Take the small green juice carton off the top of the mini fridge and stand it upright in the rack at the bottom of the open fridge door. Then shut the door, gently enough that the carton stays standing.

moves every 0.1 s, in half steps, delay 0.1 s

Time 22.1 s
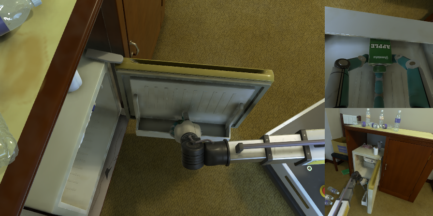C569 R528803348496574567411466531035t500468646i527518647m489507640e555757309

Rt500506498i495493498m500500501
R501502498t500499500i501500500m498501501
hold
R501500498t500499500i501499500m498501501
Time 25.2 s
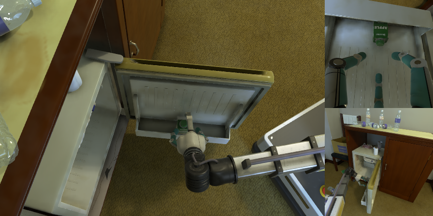C569 R529782336495562579412461525068t500458646i536521646m464520646e556744294

R500446500e499454498
R500448500e498454499
R500448500e498454499
R500446500e498454499
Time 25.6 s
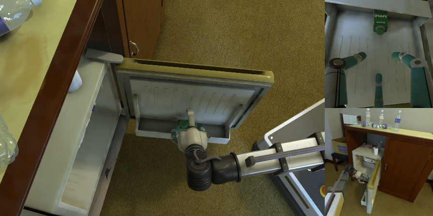C569 R529771336495561579412461525068t500458646i536521646m464520646e556734293

R500444500e499454498
R500444500e499454498
R500446500e499454498
R500446500e500454500
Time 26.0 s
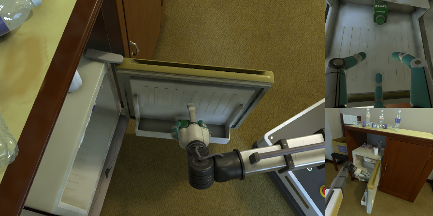C569 R529761336495561579412461525068t500458646i536521646m464520646e556724293

R500448500e500454500
R500446500e500454500
R500446500e501454498
R500446500e501454498
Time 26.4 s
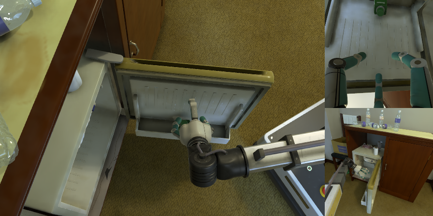C569 R529751336495562579412461525068t500458646i536521646m464520646e556714294

R500448500e500454500
R500446500e500454500
R500446500e501454498
R500450500e500454500
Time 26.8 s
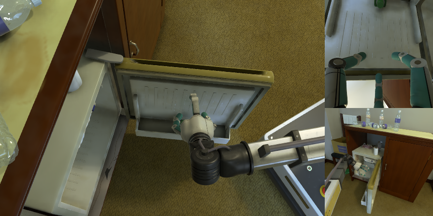C569 R529742336495562579412461525068t500458646i536521646m464520646e556704294

R500458500e499454504
R500470500e499466504
R500482500e500482500
hold
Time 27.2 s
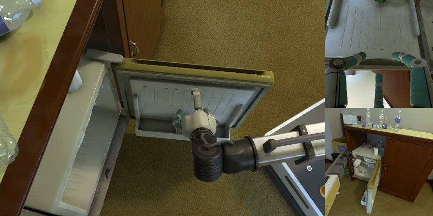C569 R529733336495563577412461526068t500458646i536521646m464520646e556694294

hold
hold
hold
R491498510501496513500
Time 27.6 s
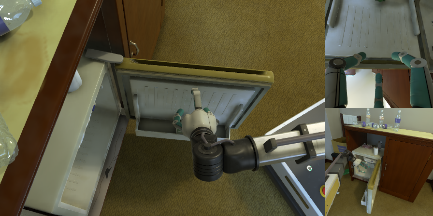C569 R529732336495563578412461526068t500458646i536521646m464520646e556694294

R482496522500492525500
R477492531498488537500
R470488535496484545500
R468484535492480554500
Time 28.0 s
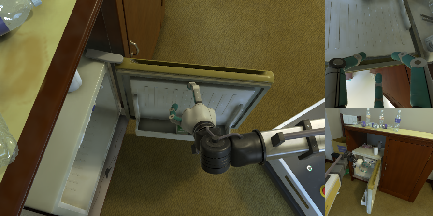C569 R524731341479561576419445521068t500458646i536521646m464520646e560694298

R468480535486478558500
R472476534480480559500
R475476531474482557500
R481478526467484553500
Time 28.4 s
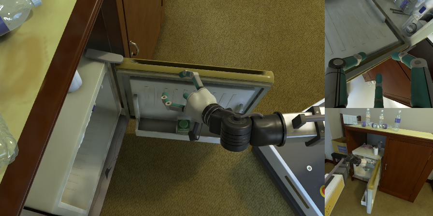C569 R517727347446554565443420520068t500458646i536521646m464520646e573694309

R487480524462488550500
R492480523456492546500
R492480523453496545500
R495478526449500542500
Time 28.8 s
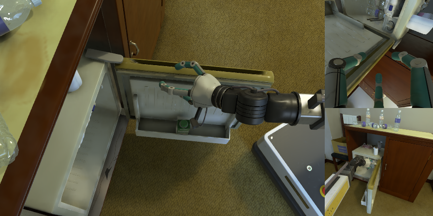C569 R514723352425547545471414541068t500458646i536521646m464520646e584694322

R497478528448502540500
R495476534449506536500
R495476540447510533500
R499482549446514531500
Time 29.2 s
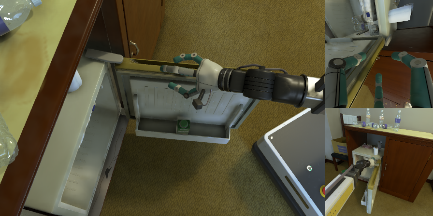C569 R512718358414539532494430571068t500458646i536521646m464520646e590694333

R505490559443516526500
R506498568443518520500
R507506574442518515500
R506514576439518510500
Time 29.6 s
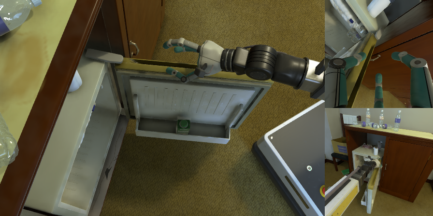C569 R513716370411537527513464593068t500458646i536521646m464520646e592694345

R506524576439518504500
R507534574438514498500
R508540570438508492500
R513548558441498482500
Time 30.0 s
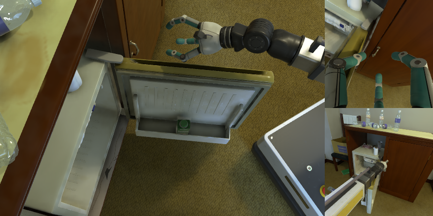C569 R515722386413546519524507597068t500458646i536521646m464520646e591694361

R520552543443490474500
R524550525448482469500
R529544514453478469500
R538538504457472466500
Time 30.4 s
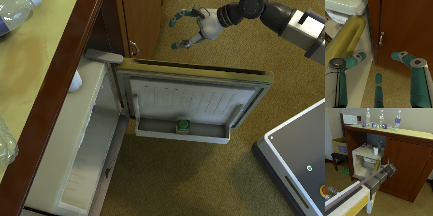C569 R519732393422562491521540589068t500458646i536521646m464520646e588694383

R546532500460470464500
R551524497464470463500
R553518496470474465500
R552512493477478469500
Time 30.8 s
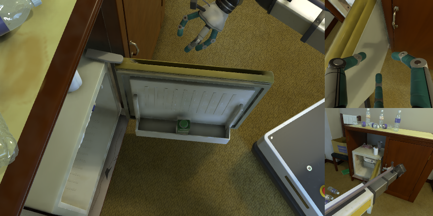C569 R529738392444572459516558580068t500458646i536521646m464520646e584694400

R549508488482482474500
R538504483490490483500
R526504480498496493500
R516502473504500501500
